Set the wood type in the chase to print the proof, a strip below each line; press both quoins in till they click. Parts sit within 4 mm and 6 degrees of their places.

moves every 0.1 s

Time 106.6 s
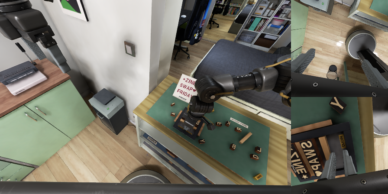C550 R559650321500600500439500420017e613554318 L435547321500600500585500448110e391476275

R506502508
R508501509
R507500508
R504500505
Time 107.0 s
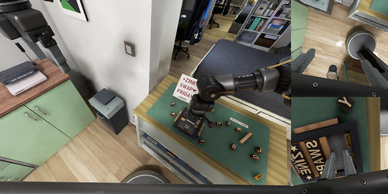C550 R561651323500600500439500421017e615554317 L435547321500600500585500448110e391476275

hold
hold
hold
R500498500
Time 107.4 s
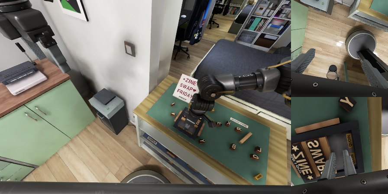C550 R562651324500600500439500420017e615554317 L435547321500600500585500448110e391476275

R499496499
R499493499
R500489499500498500500
R506483499500492500500
